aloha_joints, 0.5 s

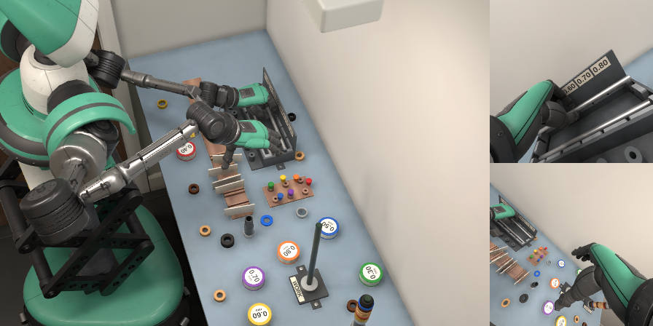R joints 60 132 -35 131 116 -56 14, 345 -393 363, 0 0 -100, 100 0 0, 96, tips 15 -12 123, 21 106 124, 4 106 125, -13 107 122, -28 104 102. L joints 37 4 -54 87 -22 -56 55, 581 -89 62, 44 -9 -89, -88 17 -45, 0, tips 15 -37 125, 16 -58 126, 7 -44 66, -10 -41 59, -21 -41 53. Torso joints 243. Base. Camera -88 -1178 1540, 28 52 -80, 88 -48 0
[0.642, 0.075, -0.942, 1.513, -0.376, -0.985, 0.954, 0.00, 0.015, -0.037, 0.125, 0.016, -0.058, 0.126, 0.007, -0.044, 0.066, -0.010, -0.041, 0.059, -0.021, -0.041, 0.053, 1.052, 2.304, -0.610, 2.289, 2.026, -0.976, 0.244, 1.00, 0.015, -0.012, 0.123, 0.021, 0.106, 0.124, 0.004, 0.106, 0.125, -0.013, 0.107, 0.122, -0.028, 0.104, 0.102, 0.243, 0.000, 0.000, 0.000]

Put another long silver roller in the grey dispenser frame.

[0.632, 0.081, -0.942, 1.511, -0.391, -0.968, 0.967, 0.00, 0.016, -0.045, 0.123, 0.017, -0.051, 0.124, 0.007, -0.044, 0.066, -0.010, -0.041, 0.059, -0.021, -0.040, 0.054, 1.053, 2.304, -0.610, 2.289, 2.027, -0.976, 0.244, 1.00, 0.015, -0.012, 0.123, 0.021, 0.106, 0.124, 0.004, 0.106, 0.125, -0.013, 0.107, 0.122, -0.028, 0.104, 0.102, 0.243, 0.000, 0.000, 0.000]
